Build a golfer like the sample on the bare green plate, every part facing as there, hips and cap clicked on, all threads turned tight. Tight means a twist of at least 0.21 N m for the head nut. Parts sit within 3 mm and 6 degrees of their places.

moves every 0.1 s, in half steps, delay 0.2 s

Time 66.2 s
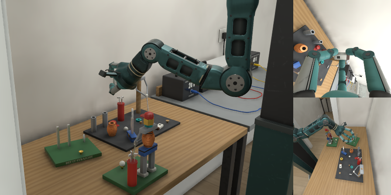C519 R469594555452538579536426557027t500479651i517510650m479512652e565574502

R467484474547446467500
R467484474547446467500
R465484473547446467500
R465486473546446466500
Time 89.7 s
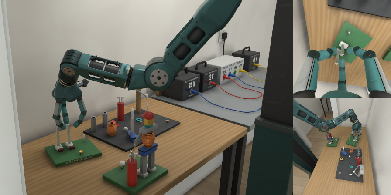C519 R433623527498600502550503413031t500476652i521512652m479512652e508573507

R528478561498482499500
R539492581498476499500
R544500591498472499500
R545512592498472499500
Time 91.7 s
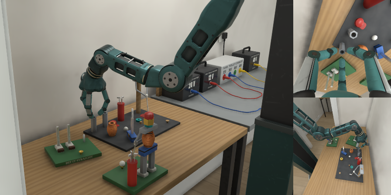C519 R449628561500600500577500436031t500476652i521512652m479512652e522579521

R500538500
R498544499
R500540500
R500530500t500502500i498499500m502499500
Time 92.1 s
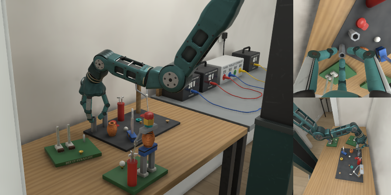C519 R449634561501600500577500437031t500476652i521512652m479512652e522579521

R500520500t500505500i493496500m507496500
R500512500i492495500m508495500
Rt500505500i496498500m504498500
R500502500t500505500i497498500m503498500
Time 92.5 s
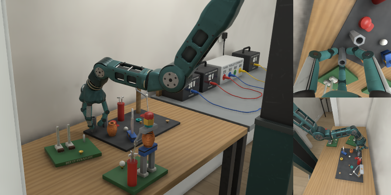C519 R449640561501600500577500437024t500479652i517510652m483510652e522579521

Rt500502500i499500500m501500500
Rt500502499i495497498m505497498
Rt500505497i491495495m509495495
Rt500507496i488493494m512493494
Ri489494494m511494494
R500498500
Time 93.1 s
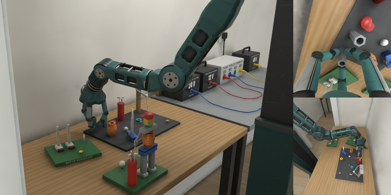C519 R449640561501600500577500437015t500484652i513508652m487508652e522579521

R500492500
R500486500
R500480500
R500476500
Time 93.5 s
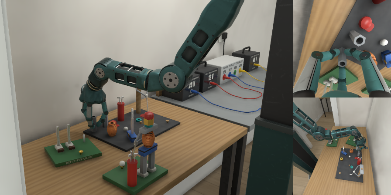C519 R449639561500600500577500437015t500484651i513508652m487508652e522579521

R500476500
R500482500
R500490500
hold
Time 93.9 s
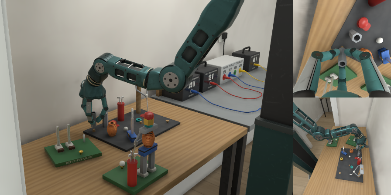C519 R449635561500600500577500437015t500484651i513508652m487508652e522579521

hold
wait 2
R500488500
R500472497
R496452492500502500500
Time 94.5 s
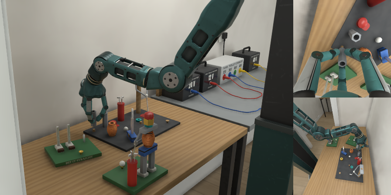C519 R449634561501600500577500437015t500484651i513508652m487508652e522579521

R490440483500504500500
R478430468500508500500
R470430452498512499500
R460436435498516499500
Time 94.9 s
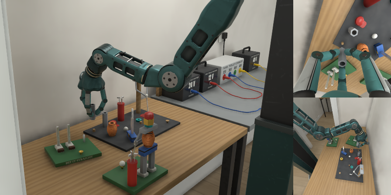C519 R448625559500600501577500436015t500484651i513508652m487508652e521579521

R454450426498518499500
R448464420500520497500
R448476417500520497500
R451486420498520499500
